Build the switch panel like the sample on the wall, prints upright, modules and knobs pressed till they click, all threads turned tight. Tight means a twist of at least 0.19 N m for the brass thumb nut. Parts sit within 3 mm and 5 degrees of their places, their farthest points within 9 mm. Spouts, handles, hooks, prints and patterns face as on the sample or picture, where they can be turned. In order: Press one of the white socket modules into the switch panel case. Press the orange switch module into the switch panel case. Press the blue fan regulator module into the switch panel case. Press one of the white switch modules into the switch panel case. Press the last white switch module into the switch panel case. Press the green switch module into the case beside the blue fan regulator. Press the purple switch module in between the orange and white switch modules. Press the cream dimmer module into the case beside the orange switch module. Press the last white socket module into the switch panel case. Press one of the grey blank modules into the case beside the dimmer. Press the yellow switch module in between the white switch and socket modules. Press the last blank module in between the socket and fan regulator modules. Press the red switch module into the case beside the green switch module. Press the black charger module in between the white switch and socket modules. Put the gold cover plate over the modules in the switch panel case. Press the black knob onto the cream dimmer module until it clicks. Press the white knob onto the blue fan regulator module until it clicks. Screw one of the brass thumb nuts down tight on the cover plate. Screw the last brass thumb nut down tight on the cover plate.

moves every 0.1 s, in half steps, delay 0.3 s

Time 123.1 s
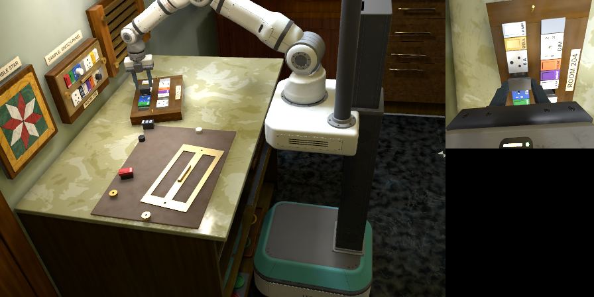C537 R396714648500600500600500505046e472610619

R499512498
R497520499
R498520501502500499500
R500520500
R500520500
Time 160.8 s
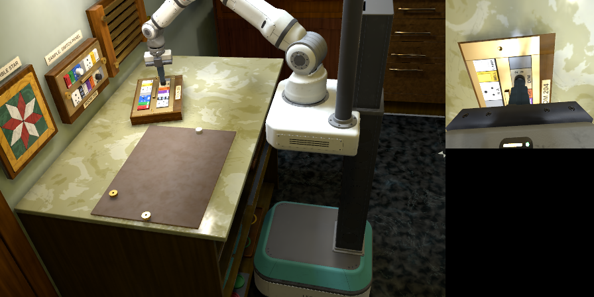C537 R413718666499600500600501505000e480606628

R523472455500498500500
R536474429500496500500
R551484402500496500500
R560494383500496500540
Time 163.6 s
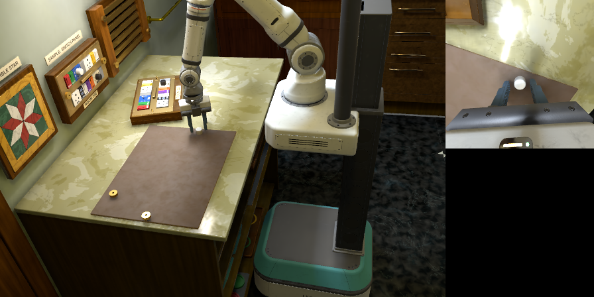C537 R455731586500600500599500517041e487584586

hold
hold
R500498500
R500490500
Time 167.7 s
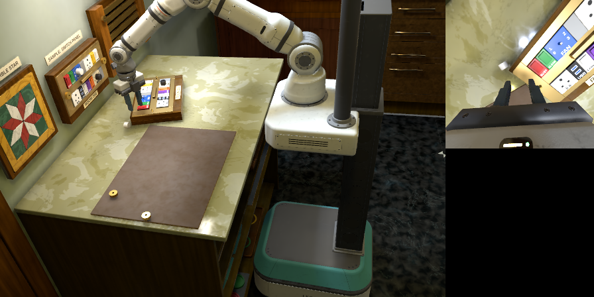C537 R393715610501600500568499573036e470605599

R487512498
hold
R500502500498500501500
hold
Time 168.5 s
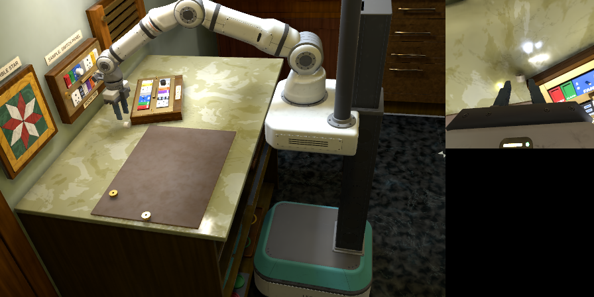C537 R380722606500600500538500593036e462619597

R498518501
R498524501
R500530500
R500534500
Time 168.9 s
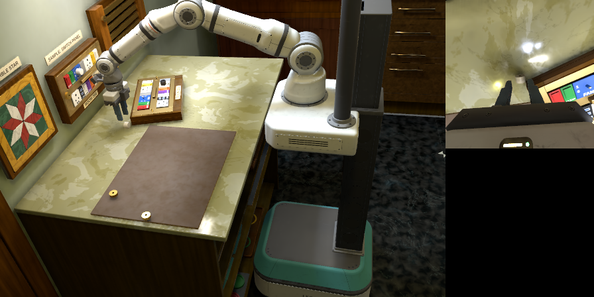C537 R380723606500600500534499594032e462620597

R500534500
R500528500
R502524499
R502514499
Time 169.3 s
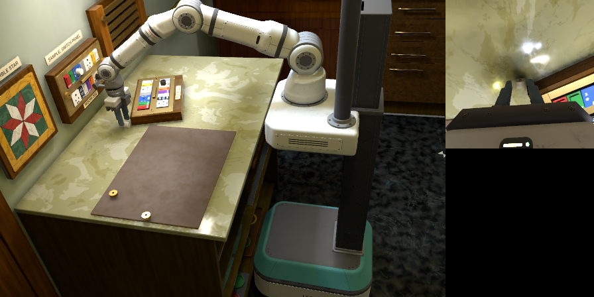C537 R379730606500600500533499594032e460624597

R500508500500498500468
R500504500
hold
hold
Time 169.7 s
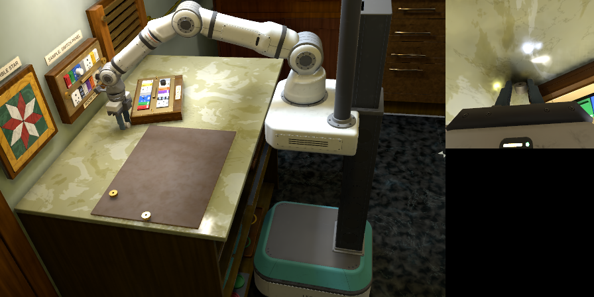C537 R380734606500600501533499594032e459627597

hold
hold
hold
R500496500
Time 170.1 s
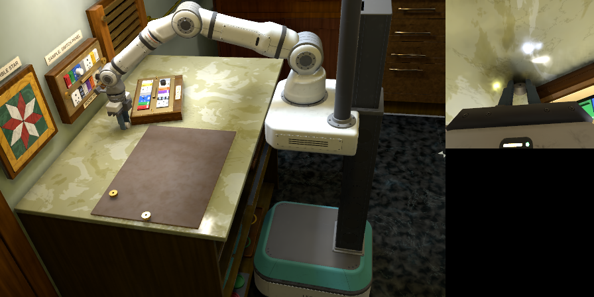C537 R380734606500600501533499595024e459627597

R499490498
R497482490
R493476479500502500500
R490472462500504500500
R493472447498510501500
R504478434498528501500
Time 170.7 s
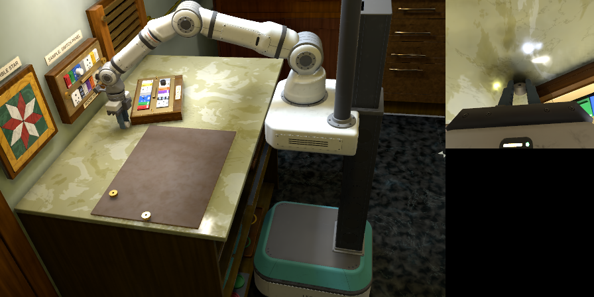C537 R379733606500600500533499595024e459626597

R518488426500546500500
R533494420500564500500
R548498415500578500500
R565498412500584500500
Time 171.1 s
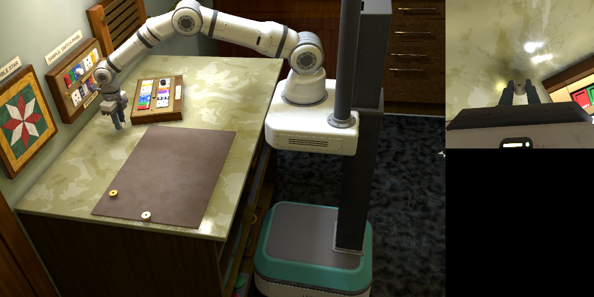C537 R378728597500600500538500593024e460623592

R579500412500584500500
R582504421498578501500
R577508433498568501500
R559510453499548498500
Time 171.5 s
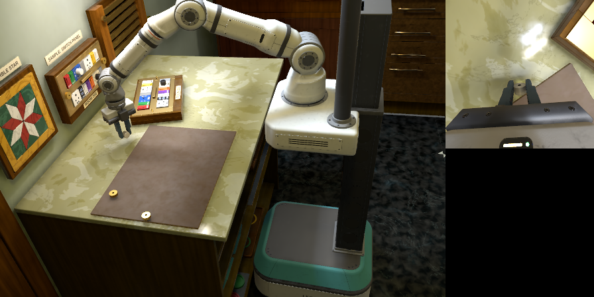C537 R388727578500600500581500558024e464614582

R538510469499528498500
R519510485499514498500
hold
R502502499
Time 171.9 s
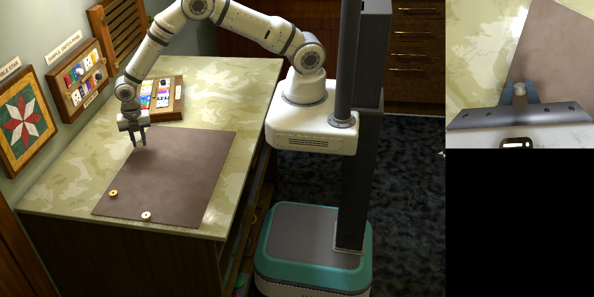C537 R403728564500600500599500515024e470605574

hold
hold
hold
R501506502501500502500
R501512502
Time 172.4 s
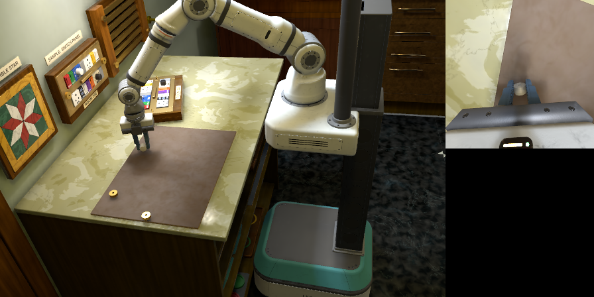C537 R406730562500600500600500508024e470604573

R500512500
R500508500500500500510
R500504500
hold
hold
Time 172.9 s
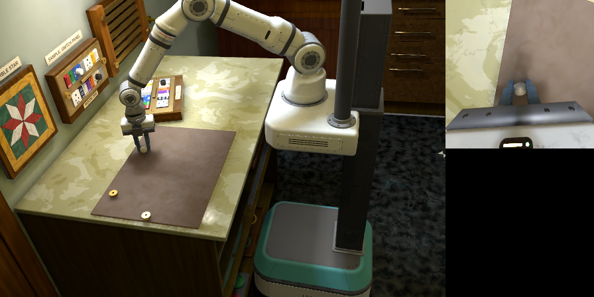C537 R406731562500600500600500508024e470605573

hold
R500498500504500500500
R499498498510500501500
R501498497524500502500
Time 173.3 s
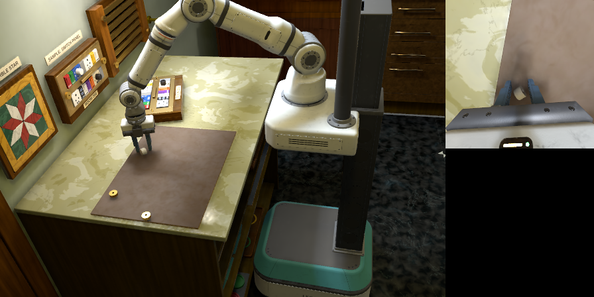C537 R406732562500600500600500508034e469606573

R502498495536500503500
R501496493546500504500
R499496494553500504500
R500496496556500505500
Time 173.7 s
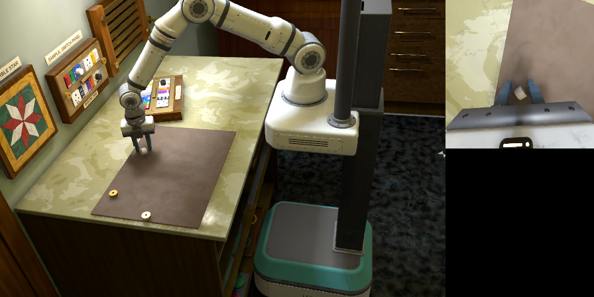C537 R405732562499600505600500508034e470606570

R499496494554500506500
R500498496550500504500
R500498496543500503500
R501500497531500503500
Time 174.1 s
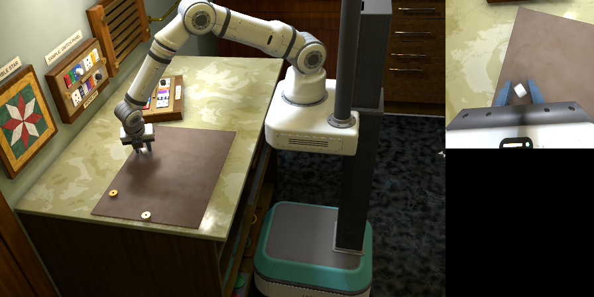C537 R406731561496590543600500509034e470611558

R501500497520500503500
hold
R500500500
hold
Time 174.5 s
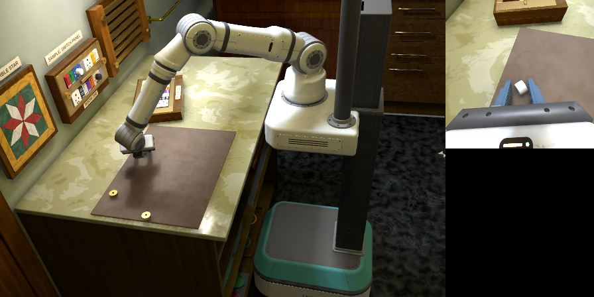C537 R406731560494573568600500509034e468621548

hold
R500500500500500500520
hold
hold
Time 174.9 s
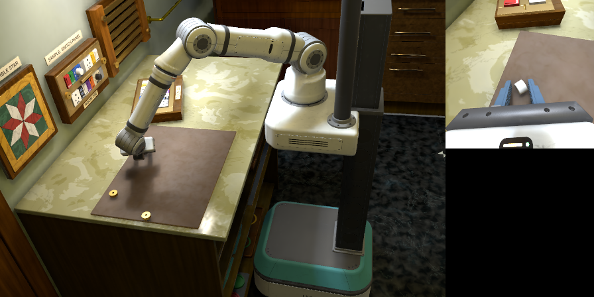C537 R406731560493570571600500509034e468623547

hold
hold
R502498499500504500500
R500496496499512498500
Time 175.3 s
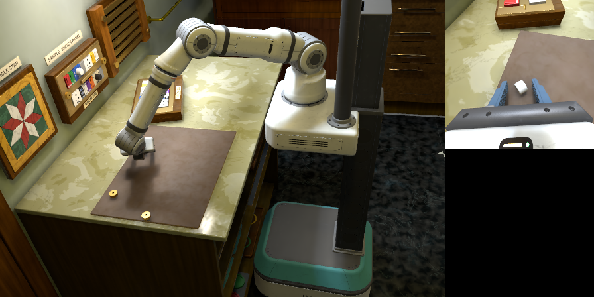C537 R406731560493570571600500509054e468623547

R497496490499524498500
R494494485500536500500
R494494481500546500500
R494492478500550500500
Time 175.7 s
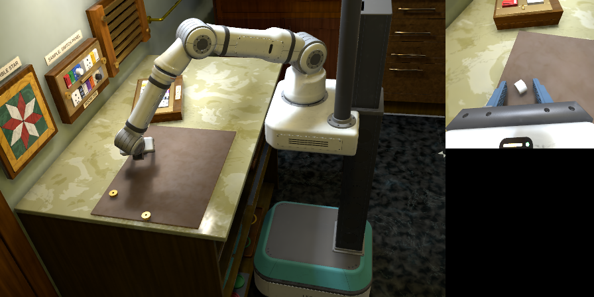C537 R406731559496571571600500505054e468624547

R494492478500548500500
R494492481500542500500
R498494488500530500500
R499496494500518500500
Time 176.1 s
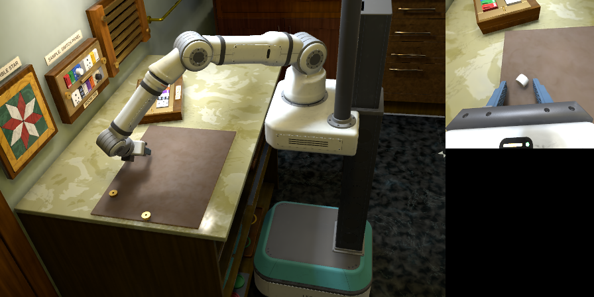C537 R404729556518571568597500475054e464634547

hold
R499500498500502500500
R500500500
hold
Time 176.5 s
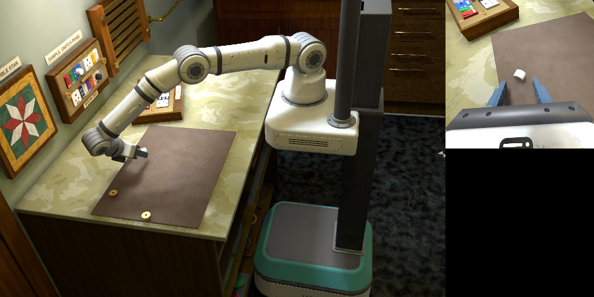C537 R404728553533571563589500454054e461644548

hold
R501500502500506500500
R502502503498512501500
R505506509497526502500
